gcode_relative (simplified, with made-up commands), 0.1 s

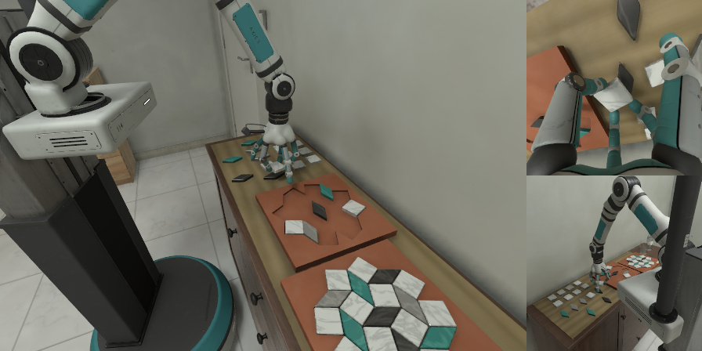R 536 96 874, -6 -3 -100, 82 57 -7, 48, tips 0 -31 147, 94 -30 142, 19 26 146, -19 26 147, -95 -31 143. Base. Camera 486 -600 1315, 0 82 -57, 100 -4 -6

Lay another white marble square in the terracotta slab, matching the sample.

G91 G1 X1.1 Y-27.7 Z-0.3 A-0.1 B0.3 C0.4 S32.5
